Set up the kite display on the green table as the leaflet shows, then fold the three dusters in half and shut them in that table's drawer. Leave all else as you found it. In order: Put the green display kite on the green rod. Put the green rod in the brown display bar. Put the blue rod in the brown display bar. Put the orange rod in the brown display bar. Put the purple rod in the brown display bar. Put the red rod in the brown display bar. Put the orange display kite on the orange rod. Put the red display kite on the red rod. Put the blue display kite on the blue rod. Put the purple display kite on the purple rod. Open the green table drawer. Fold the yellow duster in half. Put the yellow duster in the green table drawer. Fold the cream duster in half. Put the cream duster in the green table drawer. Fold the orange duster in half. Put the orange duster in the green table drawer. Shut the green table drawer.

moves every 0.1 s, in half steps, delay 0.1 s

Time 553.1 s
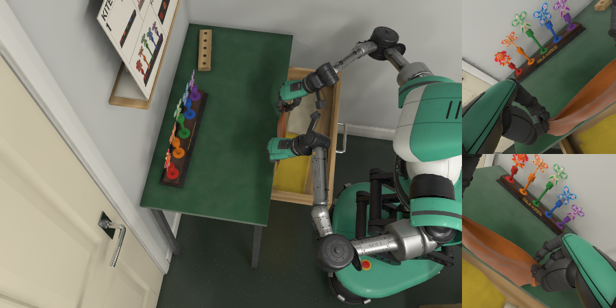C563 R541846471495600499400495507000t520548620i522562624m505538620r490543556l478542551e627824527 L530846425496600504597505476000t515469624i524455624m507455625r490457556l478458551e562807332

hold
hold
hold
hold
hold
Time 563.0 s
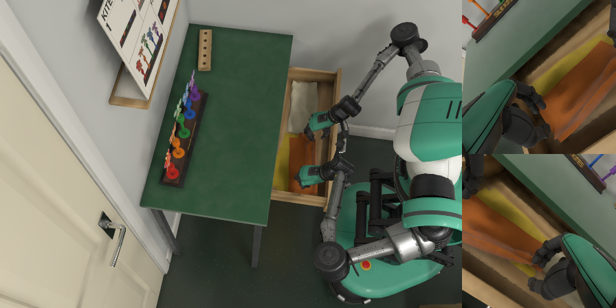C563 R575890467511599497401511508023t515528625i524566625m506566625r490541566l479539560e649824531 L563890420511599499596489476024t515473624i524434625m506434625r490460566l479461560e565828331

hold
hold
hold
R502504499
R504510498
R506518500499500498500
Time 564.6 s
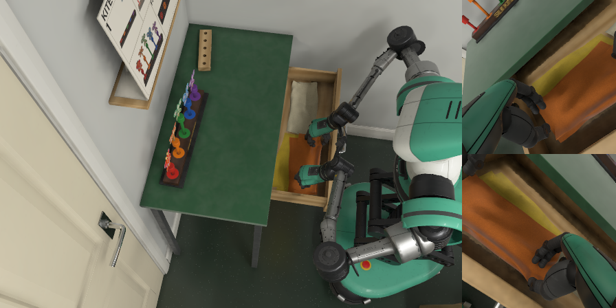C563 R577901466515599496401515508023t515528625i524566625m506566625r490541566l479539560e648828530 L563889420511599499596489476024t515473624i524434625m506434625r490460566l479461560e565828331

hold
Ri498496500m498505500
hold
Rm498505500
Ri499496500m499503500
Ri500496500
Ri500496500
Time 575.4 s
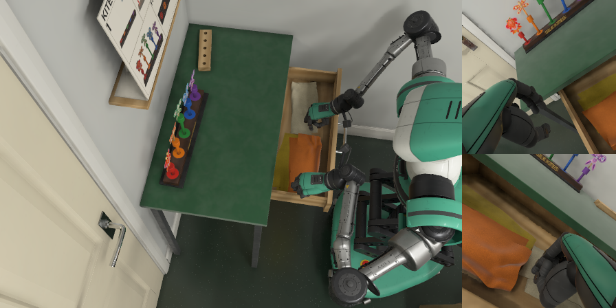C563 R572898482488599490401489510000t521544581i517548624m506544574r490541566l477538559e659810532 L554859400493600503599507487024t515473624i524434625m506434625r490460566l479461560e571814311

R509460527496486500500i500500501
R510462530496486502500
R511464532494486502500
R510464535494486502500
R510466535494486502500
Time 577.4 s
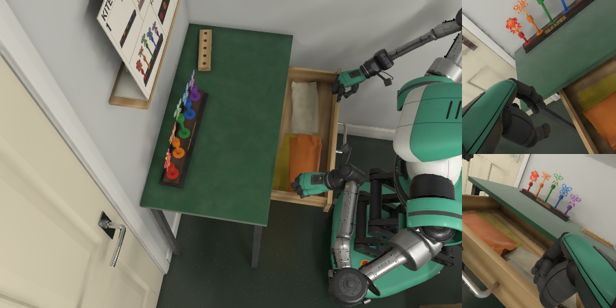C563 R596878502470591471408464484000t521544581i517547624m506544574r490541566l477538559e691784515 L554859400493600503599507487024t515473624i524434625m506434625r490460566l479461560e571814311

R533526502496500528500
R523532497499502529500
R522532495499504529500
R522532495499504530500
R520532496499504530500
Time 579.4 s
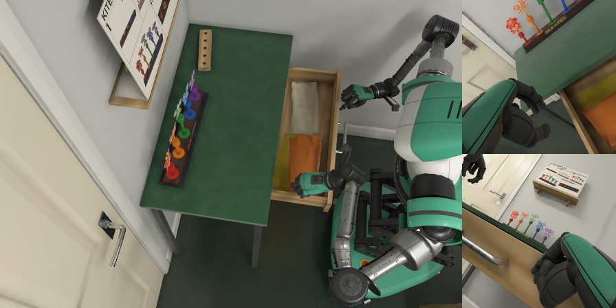C563 R603896504423556471444418491000t521544581i517547624m506544574r490541566l477538559e674811528 L554859400493600503599507487024t515473624i524434625m506434625r490460566l479461560e572814311

R479500502502508504500i499502501
R474502504500510506500
R466504505501510508500i499504501
R461504505501510508500
R461504505501512508500i499504502
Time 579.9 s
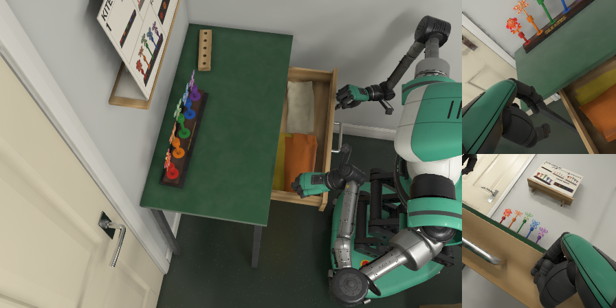C563 R597897505418553477447415494000t521544581i518544623m506544574r490541566l477538559e667814530 L555859400493600503599507487024t515473624i524434625m506434625r490460566l479461560e572814311

R461502505501512508500
R461502505501512508500e468520500
R462502507501512508500i499506502e476518499
R464504506501512508500i499506502e480524498
R463502504501512508500i499506502
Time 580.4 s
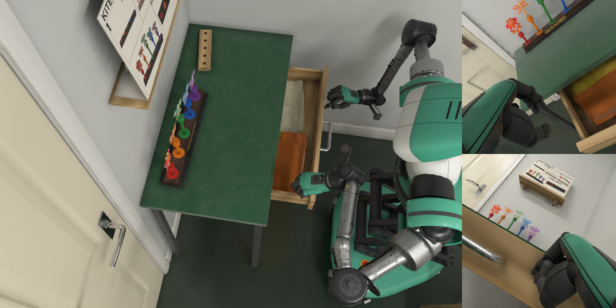C563 R587898507413547486453412498000t521544581i518545624m506544574r490541566l477538559e658819531 L555859400493600503599507487024t515473624i524434625m506434625r490460566l479461560e571815311

R463504504501512508500i499507502
R459502506503510507500i499506502
R460500508502510506500
R462500507502510504500i499506502
R461500505502510506500
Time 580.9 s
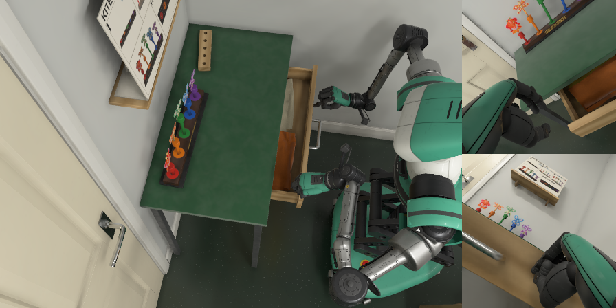C563 R577898509409541496459409502000t521544581i517548625m506544574r490541566l477538559e652824531 L554859400493600503599507487024t515473624i524434625m506434625r490460566l479461560e572814311

R461502505502510506500
R461502505502510506500
R462502507502510506500i499504501
R464502506502510506500
R463502504502510504500i499503501
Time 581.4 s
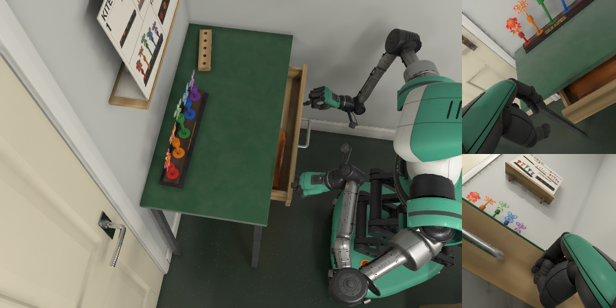C563 R567898511407536505464407503000t521544581i517549625m506544574r490541566l477538559e646829529 L554859400493600503599507487024t515473624i524434625m506434625r490460566l479461560e571814311

R461502505502510504500
R461502505502510504500
R464502506502508506500
R470502506502508504500i499502500
R478500505501506502500
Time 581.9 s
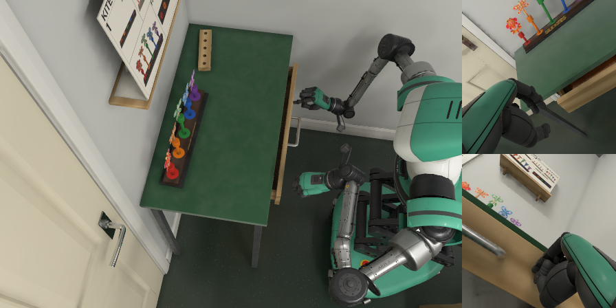C563 R557899513406532513468405505000t521544581i517550625m506544574r490541566l477538559e640833527 L554859400493600503599507487024t515473624i524434625m506434625r490460566l479461560e571814311

R488500503
Ri499506502
Ri500501501
hold
Ri500501500
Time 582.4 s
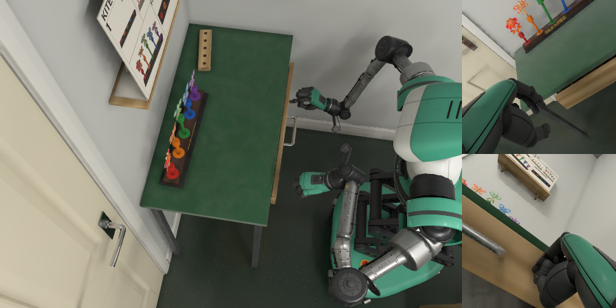C563 R554899514406531515469405505000t521544581i517550625m506544574r490541566l477538559e639834527 L554859400493600503599507487024t515473624i524434625m506434625r490460566l479461560e571814311

Ri500499499
R496500500
R492500501
R490500502i500502501
R488500503i500502501
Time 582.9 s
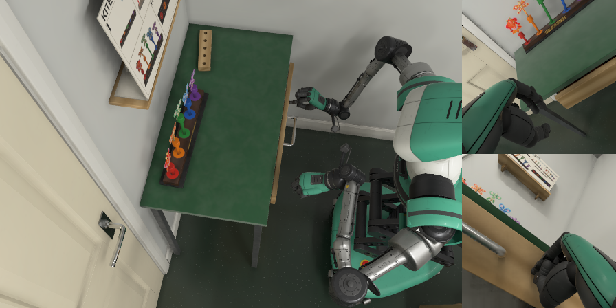C563 R553899514406531515469405505000t521544581i518545624m506544574r490541566l477538559e639835526 L554859400493600503599507487024t515473624i524434625m506434625r490460566l479461560e571814311

R486500502
R486498502i499503501
R486498502
R488500503
R488500503i499503501
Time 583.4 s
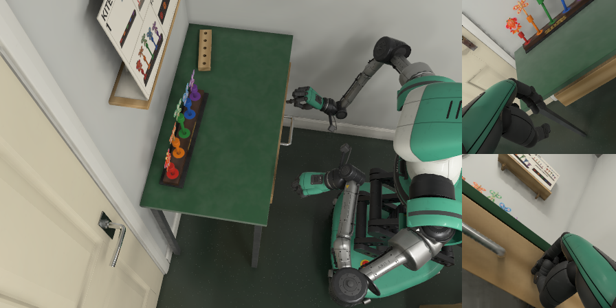C563 R550899514406531515469405505000t521544581i517546624m506544574r490541566l477538559e637835526 L554859400493600503599507487024t515473624i524434625m506434625r490460566l479461560e571814311

R489500500i500501500
R489498500i500499500
R490498502
R488498503i500498500
R486500503i500499500
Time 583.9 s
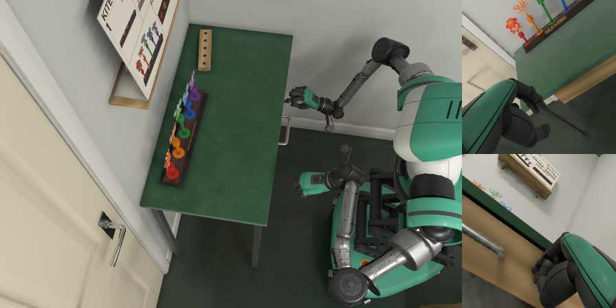C563 R547899515406531515469405505000t521544581i517547624m506544574r490541566l477538559e636836526 L554859400493600503599507487024t515473624i524434625m506434625r490460566l479461560e571814311

R500500500i500502501
R502502499
Ri499504501
hold
Ri499503501
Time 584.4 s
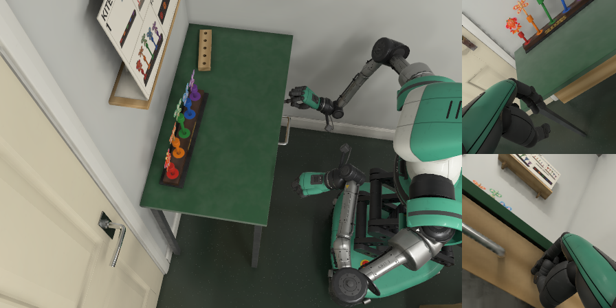C563 R547899515406532515469405505000t521544581i518546624m506544574r490541566l477538559e636836526 L554859400493600503599507487024t515473624i524434625m506434625r490460566l479461560e571814311

hold
R500500500 Lt500503500i500497500m500497500
R510500498i499504501 Lt500509500i500491500m500491500
R523498497i499504501 Lt500514500i500486500m500486500
R539496495499500498500i500501500 Lt500517500i500483500m500483500
R551494492498500496500 Lt500518500i500483500m500483500
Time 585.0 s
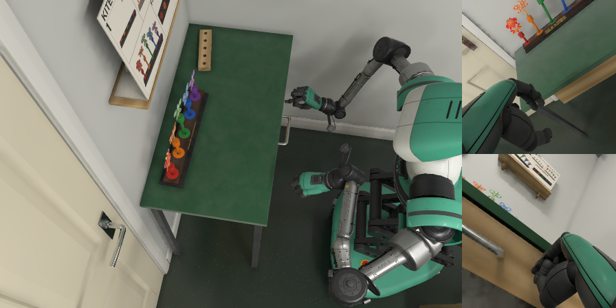C563 R550899514406532515469405505000t521544581i517547624m506544574r490541566l477538559e637835526 L554859400493600503599507487046t515483624i524423625m506423625r490460566l479461560e571814311

R556494490500500496500 Lt500518500i500483500m500483500
R555492491500498496500i500502501 Lt500515501i499486501m500482500
R555490493500498494500i500502501 Lt500515499i500486499m500485500
R556486494499496492500
R554484495498496490500 Li500495499
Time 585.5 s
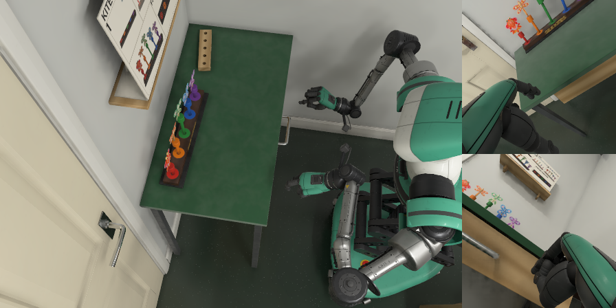C563 R563897512408536515464407505000t521544581i518547624m506544574r490541566l477538559e646830529 L554859400493600503599507487094t515507624i524399626m506398626r490460566l479461560e572814311

R554482495498496490500
R554484495499496492500
R552484496499496492500 Li500499500
R544486497497496493500
R533490497498496494500
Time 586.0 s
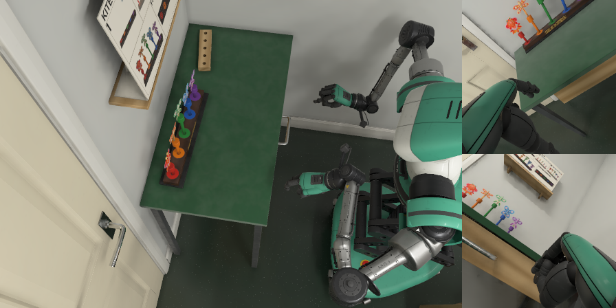C563 R579893511411545511455411505000t521544581i518548625m506544574r490541566l477538559e657820531 L554859400493600503599507487096t515512623i524394624m506394625r490460566l479461560e572814311

R519494499
hold
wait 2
Rt500500501i499502500
Rt499499515i498515503m500500509r500499504l501500501
Rt497484536i500536504m499508529r500499521l501498513
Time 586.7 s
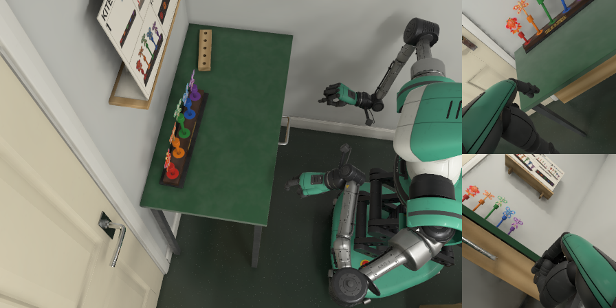C563 R582892510412546510454411505000t521544581i517548625m506544574r490541566l477538559e660817531 L554859400493600503599507487096t515512623i524394624m506394625r490460566l479461560e571814311

Rt495456541i501548501m498536546r498522548l499508537
Rt495450527i503541498m498559539r496558550l494539547
Rt497460508m499552521r497560532l493561530
Rt499481498i503517496r500540508l496551508
Rt500493498m500511499r501518498l500528495
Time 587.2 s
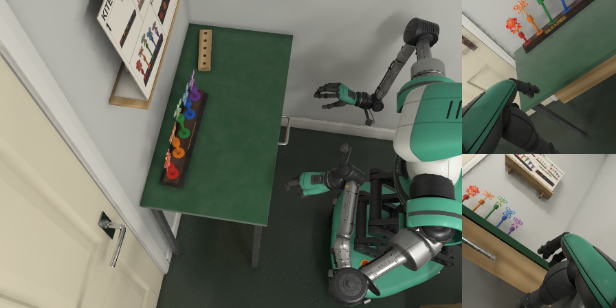C563 R582892510412546510454411505085t515495625i519594627m504596626r487587623l473573610e660817531 L554859400493600503599507487096t515512623i524394624m506394625r490460566l479461560e571814311

R500500500m500504499r501509498l501512495
Rr500506499l500507496
hold
Rt500499500
hold
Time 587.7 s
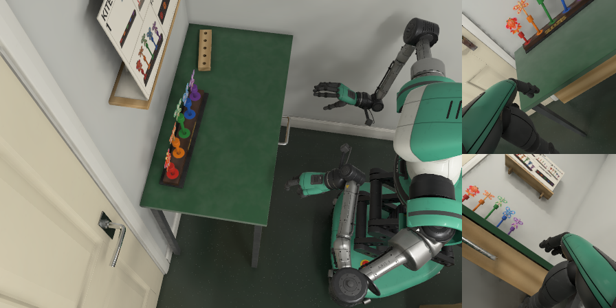C563 R582892510412546510454411505096t515488623i521606624m504606625r488607622l472602603e660817531 L554859400493600503599507487096t515512623i524394624m506394625r490460566l479461560e571814311

hold
hold
hold
hold
hold
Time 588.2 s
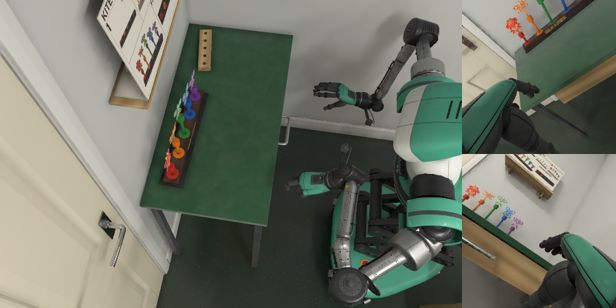C563 R582892510412546510454411505096t515488623i521606624m504606625r488607622l472602603e660817531 L554859400493600503599507487096t515512623i524394624m506394625r490460566l479461560e571814311

hold
hold
hold
hold
hold
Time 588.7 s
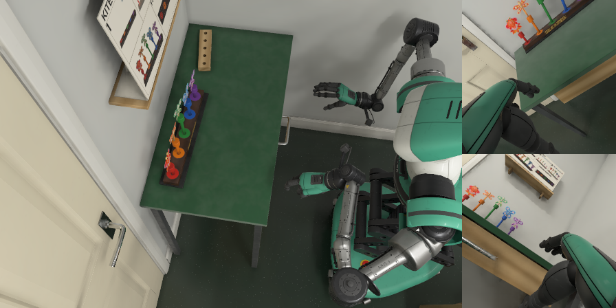C563 R582892510412546510454411505096t515488623i521606624m504606625r488607622l472602603e660817531 L554859400493600503599507487096t515512623i524394624m506394625r490460566l479461560e571814311

done
